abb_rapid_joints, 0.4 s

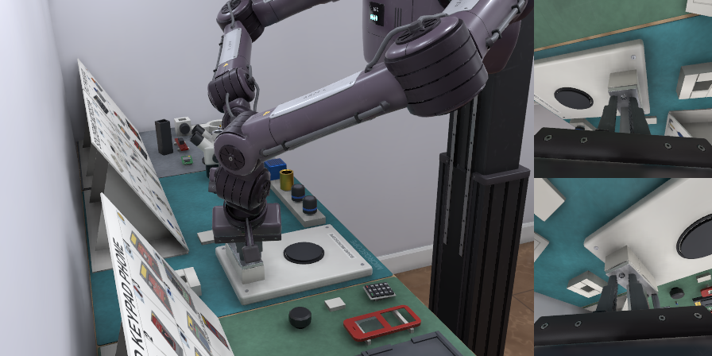R joints 65 34 -99 101 -38 -23 80, 451 11 73, 24 43 -87, -87 49 0, 16. L joints 74 40 -104 88 -50 15 29, 449 92 72, -15 -47 -87, 95 -30 0, 16. Torso joints 821. Base. Camera 686 957 595, -28 -88 -39, -95 32 -4
T_ROB_R: MoveAbsJ [64.5,34.1,-98.5,100.6,-38.3,-23.1,79.7], vmax, fine, tool0;
T_ROB_R: g_MoveTo 15.8;
T_ROB_L: MoveAbsJ [73.9,40.2,-104.4,87.9,-50.1,14.7,29.4], vmax, fine, tool0;
T_ROB_L: g_MoveTo 15.9;
Set_torso [821.4];
Set_base [0.0,0.0,0.0];

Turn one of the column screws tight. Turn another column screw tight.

T_ROB_R: MoveAbsJ [75.5,23.5,-106.7,80.6,-48.9,14.9,34.9], vmax, fine, tool0;
T_ROB_L: MoveAbsJ [60.1,51.9,-94.9,107.3,-34.8,-19.7,72.4], vmax, fine, tool0;
Set_base [-0.1,-0.1,0.0];
